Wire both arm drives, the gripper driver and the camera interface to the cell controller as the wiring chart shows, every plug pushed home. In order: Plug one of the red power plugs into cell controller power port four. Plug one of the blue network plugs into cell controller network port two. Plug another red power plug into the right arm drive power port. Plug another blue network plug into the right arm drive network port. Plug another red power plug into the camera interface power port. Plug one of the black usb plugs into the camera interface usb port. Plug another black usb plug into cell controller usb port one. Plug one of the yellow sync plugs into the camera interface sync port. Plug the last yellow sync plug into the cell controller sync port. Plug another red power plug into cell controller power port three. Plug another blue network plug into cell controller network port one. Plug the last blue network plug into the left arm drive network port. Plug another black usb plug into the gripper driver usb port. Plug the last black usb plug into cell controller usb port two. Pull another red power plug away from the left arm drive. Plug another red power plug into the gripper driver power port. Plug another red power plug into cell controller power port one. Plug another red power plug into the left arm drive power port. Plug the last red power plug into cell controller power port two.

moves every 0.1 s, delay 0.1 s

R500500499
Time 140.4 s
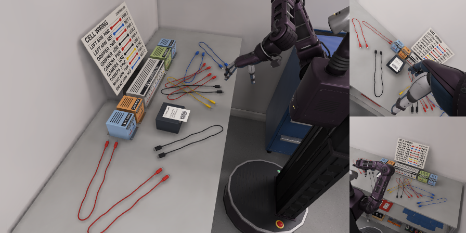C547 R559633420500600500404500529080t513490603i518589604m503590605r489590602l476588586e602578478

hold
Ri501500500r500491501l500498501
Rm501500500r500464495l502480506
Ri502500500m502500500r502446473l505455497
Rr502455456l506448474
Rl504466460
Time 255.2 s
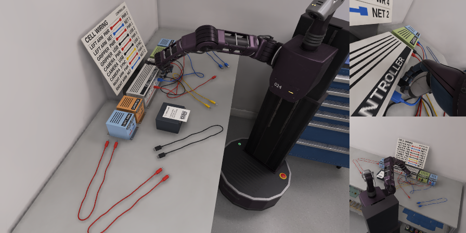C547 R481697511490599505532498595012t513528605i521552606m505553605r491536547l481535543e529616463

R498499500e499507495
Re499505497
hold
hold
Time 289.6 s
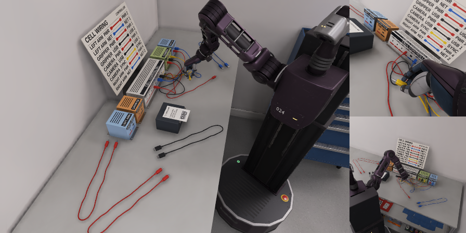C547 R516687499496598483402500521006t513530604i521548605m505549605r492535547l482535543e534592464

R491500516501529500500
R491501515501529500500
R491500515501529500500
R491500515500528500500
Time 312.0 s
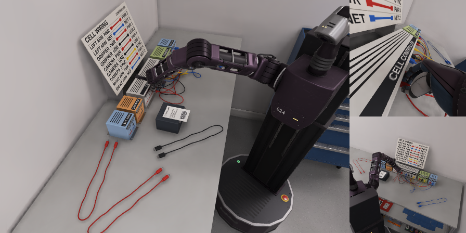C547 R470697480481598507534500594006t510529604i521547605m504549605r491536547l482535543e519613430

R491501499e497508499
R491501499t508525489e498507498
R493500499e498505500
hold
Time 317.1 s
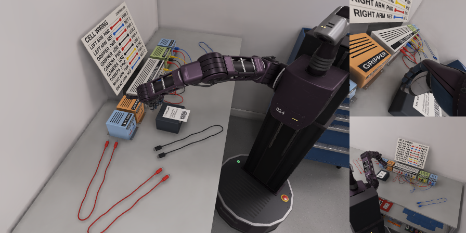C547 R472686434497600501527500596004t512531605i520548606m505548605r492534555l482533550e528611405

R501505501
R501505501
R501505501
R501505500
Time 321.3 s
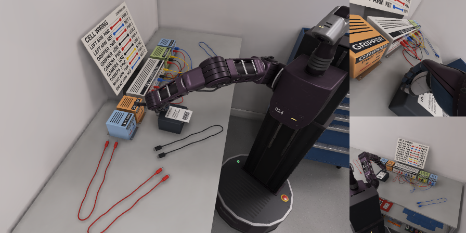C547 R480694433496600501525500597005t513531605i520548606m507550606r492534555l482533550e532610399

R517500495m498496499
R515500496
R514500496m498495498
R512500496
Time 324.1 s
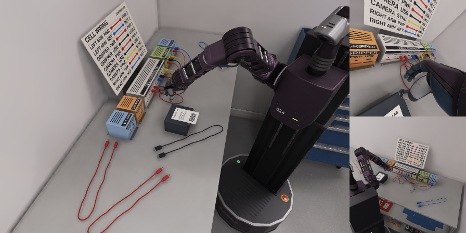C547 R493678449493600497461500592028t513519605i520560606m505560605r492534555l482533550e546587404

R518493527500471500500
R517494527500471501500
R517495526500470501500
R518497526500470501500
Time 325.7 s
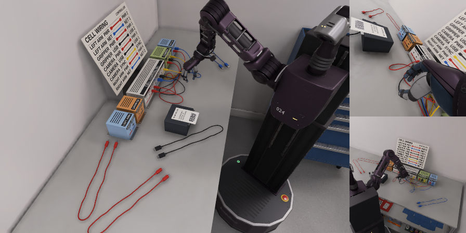C547 R519687492503600492412499453028t513519605i520560606m505560605r492534555l482533550e535592467

R513515520497473497500
R508516512495479495500
R503514506494486494500e501519520
R500509501496493496500e503510514
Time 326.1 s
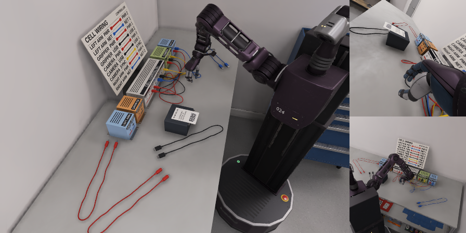C547 R523693498512599488430500429028t513519605i520560606m505560605r492534555l482533550e533602477

R500503499
hold
hold
hold
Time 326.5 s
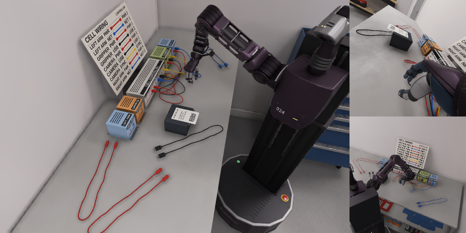C547 R523694498514598487431500427028t513519605i520560606m505560605r492534555l482533550e534602479

hold
hold
R499500498
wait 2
R500499499
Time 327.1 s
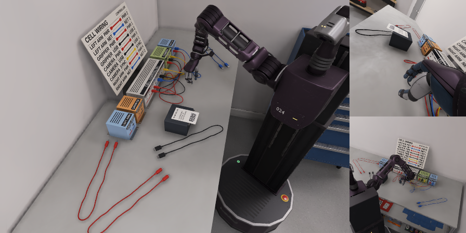C547 R522694497514598487431500428028t513519605i520560606m505560605r492534555l482533550e534602478

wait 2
B499499496
B495495484
B489490468
B482485452
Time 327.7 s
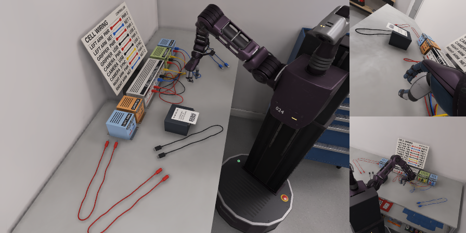C547 R526694504513598487428500431028t513519605i520560606m505560605r492534555l482533550e537602485

B478481439
B475478430
B474478427
B475479431
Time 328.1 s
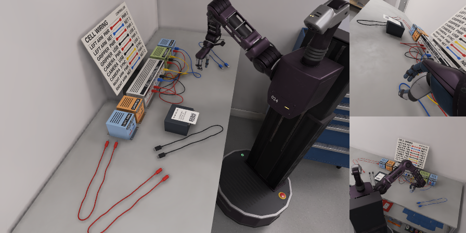C547 R545694536510598484416500445028t513519605i520560606m505560605r492534555l482533550e552602515

B477481437
B482484448
B488489464
B494494481
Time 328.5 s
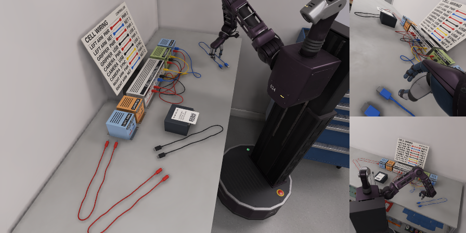C547 R566694558507598482409499459028t513519605i520560606m505560605r492534555l482533550e568602536

hold
hold
hold
hold
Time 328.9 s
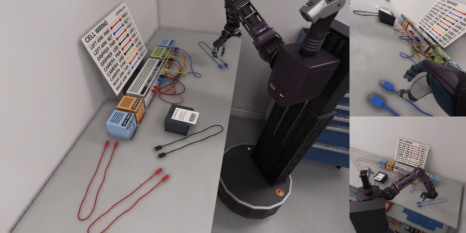C547 R566694559507598483409500460028t513519605i520560606m505560605r492534555l482533550e570602537

R503505495
R505511489500501500500
R506516484
R506517484500501500500
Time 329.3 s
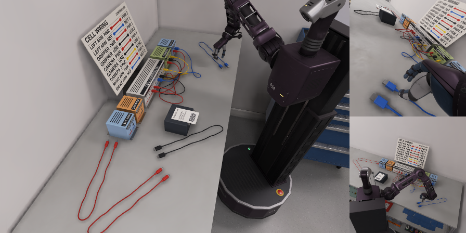C547 R568698556507598483408500460028t513519605i520560606m505560605r492534555l482533550e570603538

R505518488
R503517492500501500500
R502515496
R501512497
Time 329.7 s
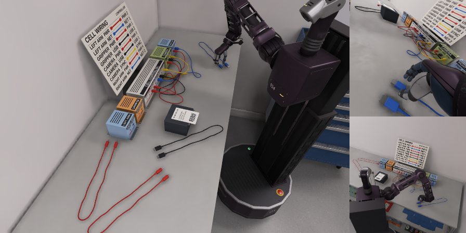C547 R569705553507598482408500461028t513519605i520560606m505560605r492534555l482533550e571607540

R500507499
hold
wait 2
R500501498t500506500i500494500m500495500
R500502498
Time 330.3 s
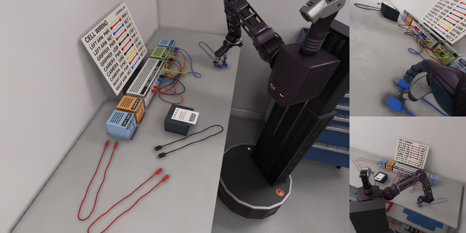C547 R570706553507598482408500461028t513519605i520560606m505560605r492534555l482533550e571608541

Rt500506500i500493500
Rt500505500i500493500m500495500
Rt500505500i500493500m500495500
Rt500505500i500493499
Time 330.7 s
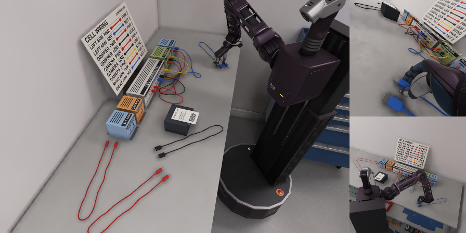C547 R570707552507598482408500461014t513526605i520552606m505554605r492534555l482533550e571608541

Rt500500499i500499499m500495500
Rt500505498i500496498m500499499
Rt501511496i499494498m500497498r500500499l501500499
Rt502516495i499492498m500496498r500500497l501500498
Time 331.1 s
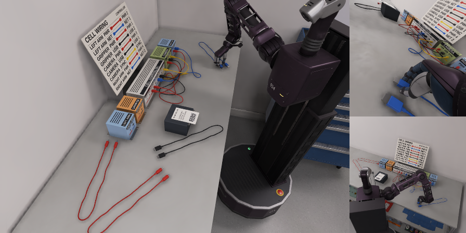C547 R569707552507598482408500461012t512526605i520550605m505551605r492534555l482533550e571608541

Rt502516496i498491498m500494498
Rt502515496i498491497l501500498
Rm499494497r500500498l501500498
R499493499r500500498
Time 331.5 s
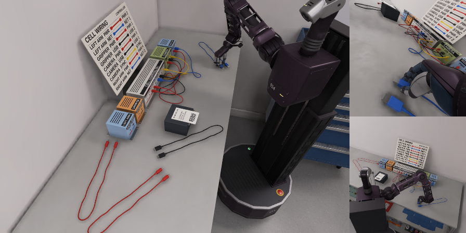C547 R570707552507598482408500461010t512527605i520549606m506551605r492534553l483533548e571608541

R499481499500501500500t503515495r500500498l500500498
R492471496500506500500
R480467490500513500500r500500498l500500498
R466472484500519500500
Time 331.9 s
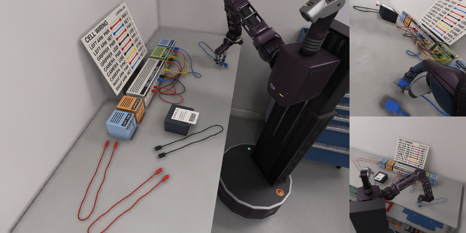C547 R567699552506598482406500466010t512527605i520549606m505551605r492534551l482533546e569601536

R455480481500523500500e481477468
R451489479500525500500r500501498l500501499e478483467
R449492479500526500500e481485467
R448493478500526500500e486484467
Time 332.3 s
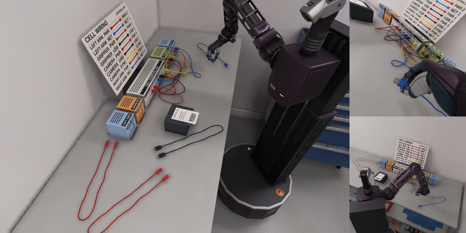C547 R550692544501598481400500497010t512527605i520549606m505551605r492534549l482533544e562592522

R448493478500526500500e485486466
R449493478501526500500e483489462
R449493478501526501500r500501499l500501499
R451493477501526501500
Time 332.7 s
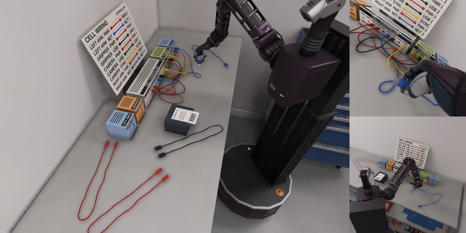C547 R529690535495598482406501533010t512527605i520549606m505551605r492534548l482534544e556587507

R453493475500527501500
R459495472500528500500
R467496469500528500500
R475498466501529501500
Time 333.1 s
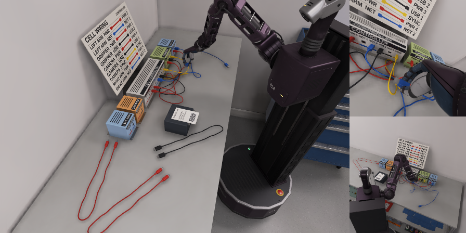C547 R512688525489598485424501565010t512527605i520549606m505551605r492535547l482535543e549588483

R482499465501528501500
R487501463501528501500
R488501463500528500500
R489501462500529500500
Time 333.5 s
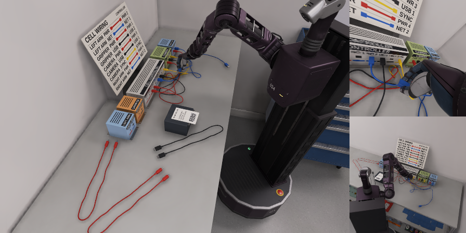C547 R504688511483598492455500589010t512527605i520549606m505551605r492535547l482535543e548594458

R488501462500529500500
R488502463500528500500e505520464
R486503465500528500500e501519478
R481507472500527500500e492520494
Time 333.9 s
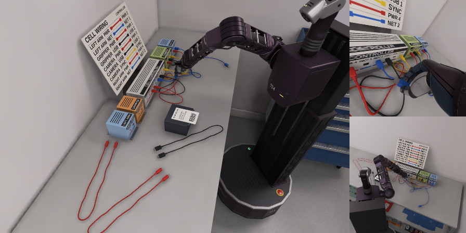C547 R499689496481598498493500600010t512527605i520549606m505551605r492535547l482535543e550602443

R472513482500524500500e481526509
R469517493500518499500e476528519
R472516502500512499500e478527521
R482511504500506500500e485519516
